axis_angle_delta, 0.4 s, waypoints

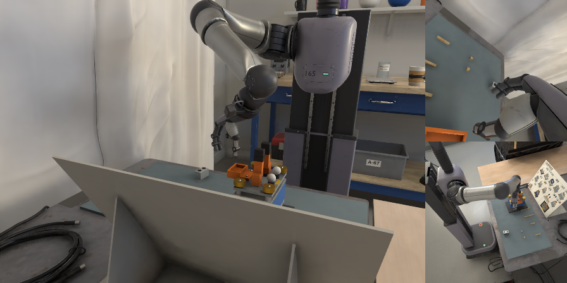R 443 -154 893, 1 0 -100, -44 -90 -1, 54, tips 13 6 105, 20 73 106, 5 73 105, -8 34 56. Base. Camera 1098 141 1146, -85 -43 -31, -45 89 0

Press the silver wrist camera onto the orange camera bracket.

position: -6.3 -7.1 -5.3; rotation: 0.00 0.01 -1.00 36.6; gripper: 5.4; thumb: 0.0 0.0 0.0; index: 0.0 0.0 0.0; middle: 0.0 0.0 0.0; ring: 0.0 0.0 0.0
base: 0.0 0.0 0.0
